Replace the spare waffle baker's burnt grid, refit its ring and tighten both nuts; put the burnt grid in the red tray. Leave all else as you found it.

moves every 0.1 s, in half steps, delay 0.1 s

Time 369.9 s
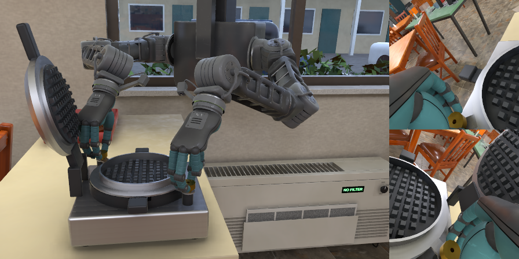C517 R449576445500600500458500409021t513528624i523565625m506563625r490540561e423528552 L500574406500600501553499585021t516471624i524436625m506434625r490460560e574554487

R500500498500594500500e596490458 L501500496500594502500
R500500498500582500500 L501500496500580502500
R500500498500570500500t505522493i499490497m500492497r500501498 L499500496500570500500t499477492i499509497r500499499
R500502498500556500500 L498500498500556500500
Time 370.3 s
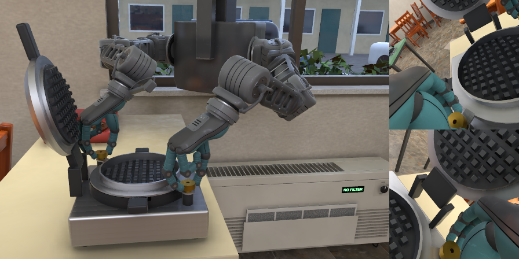C517 R449576445500600500408500460021t513527624i523564625m506562624r490541558e446527542 L500574406500600501596500529021t517472624i523436625m506435625r490459557e566544485

R500502498502532500500 L498500498500532500500
hold
Lt497477492r500499499
Rt507521494r500501500
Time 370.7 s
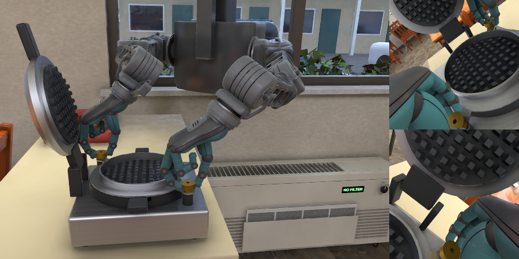C517 R450576445500600500402500479021t512527624i524564625m506563625r490542556e454527540 L500574406500600501600500510021t517472624i524436625m506435625r490458556e562539484

R498498498500500500500 L498498498
hold
R498500498
hold
